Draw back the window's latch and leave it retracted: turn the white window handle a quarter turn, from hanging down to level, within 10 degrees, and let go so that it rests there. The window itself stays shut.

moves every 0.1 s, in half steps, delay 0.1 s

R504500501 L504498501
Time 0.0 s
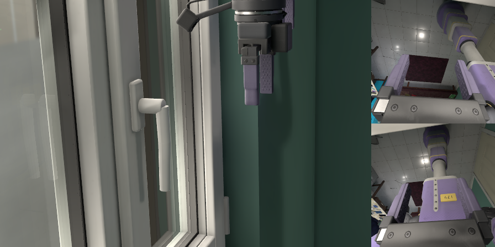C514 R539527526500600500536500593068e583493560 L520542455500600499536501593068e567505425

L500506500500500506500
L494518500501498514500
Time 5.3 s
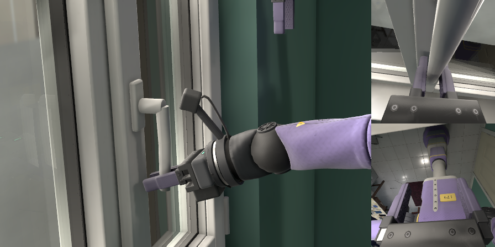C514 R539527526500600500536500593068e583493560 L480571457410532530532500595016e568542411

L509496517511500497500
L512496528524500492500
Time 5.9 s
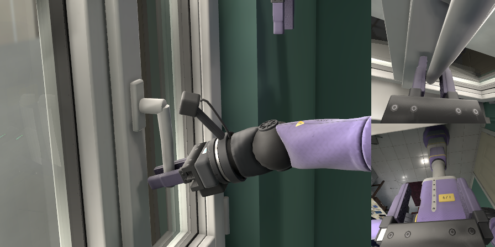C514 R539527525500600500536500593068e584493561 L482571462412532535529477593017e567543412

L520480557541504486500
L520476554541504486500
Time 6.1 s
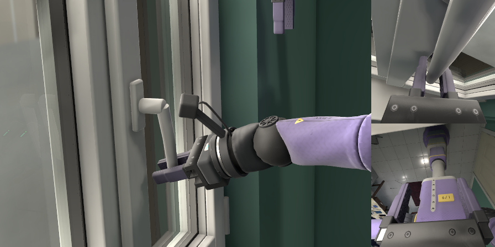C514 R539527525500600500536500593068e584493562 L484570466414532540527463589017e566543412

L520472552542504487500
L519470547542502487500
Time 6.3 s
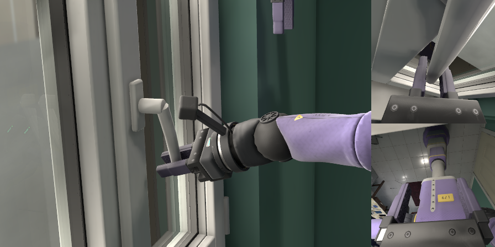C514 R539527526500600500536500593068e584493562 L485568469416531544525449582017e565543412

L519466545542502487500
L518464542542502487500
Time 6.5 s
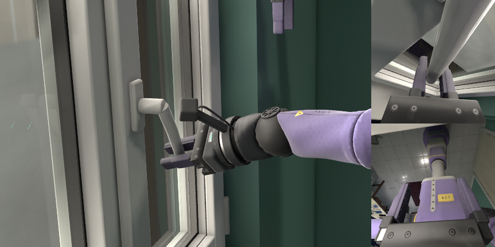C514 R539527526500600500536500593068e584493562 L486567472417529547523440577017e565543412

L517462540541504489500
L515460536541502489500
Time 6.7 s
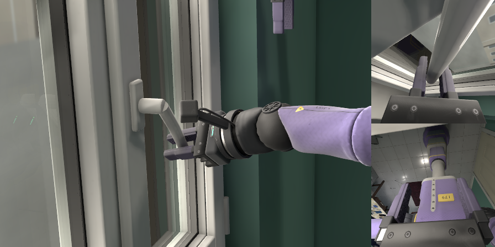C514 R539527526500600500536500593068e584493562 L487563476419526552518426565017e565543412

L514458535542502487500
L514456532542502487500
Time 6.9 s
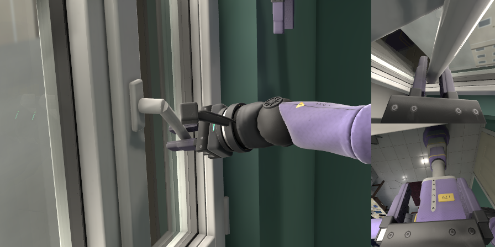C514 R539527526500600500536500593068e584493562 L488561478420524555515420558017e565543412

L512454528541502489500
L512452525541502489500
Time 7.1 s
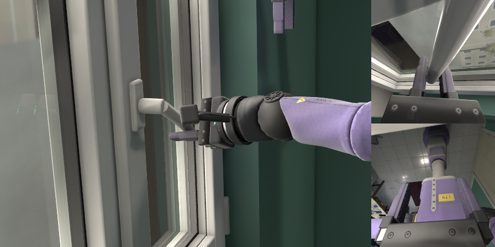C514 R539527526500600500536500593068e584493562 L489557480421519558510410543017e564543413

L511450524542502487500
L509450519539502487500
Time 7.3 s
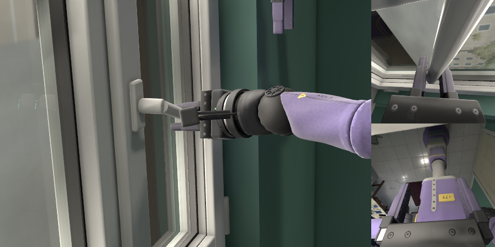C514 R539527526500600500536500593068e584493561 L490553482422515561505405530017e564543412

L508454515536502490500
L508458512534500490500
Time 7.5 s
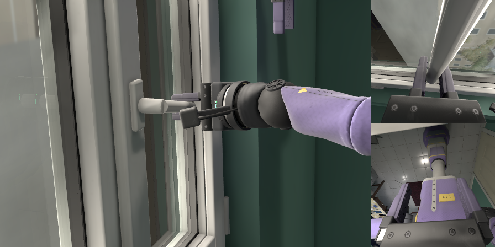C514 R539527526500600500536500593068e584493561 L490549483423511563500402518017e564543412

L506464511527500492500
L506468508521500495500
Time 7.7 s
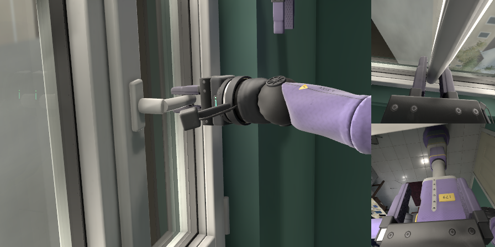C514 R539527526500600500536500593068e584493561 L490547483423508563497400509017e564543412

L506476508515500498500
hold
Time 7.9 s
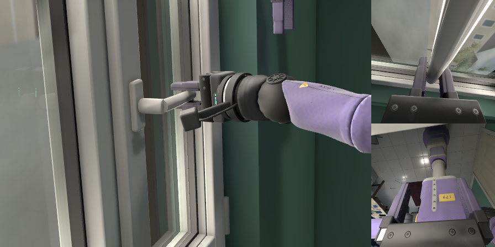C514 R539527526500600500536500593068e584493561 L490545483423507564495400504017e565543412

hold
hold
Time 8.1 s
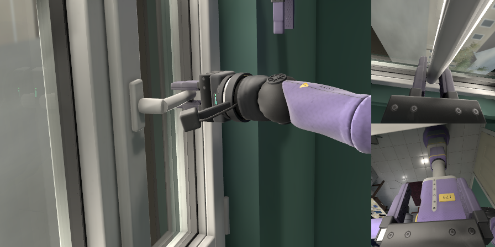C514 R539527526500600500536500593068e584493561 L490545483423506564495400504017e565543412

L504486507503500500540
L504490507500500503540
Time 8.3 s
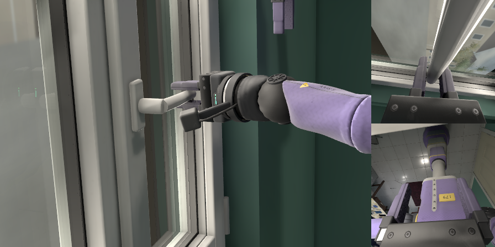C514 R539527526500600500536500593068e584493561 L490545483423507564495400504017e565543412

L504492507500500503540
L503500503499500501540
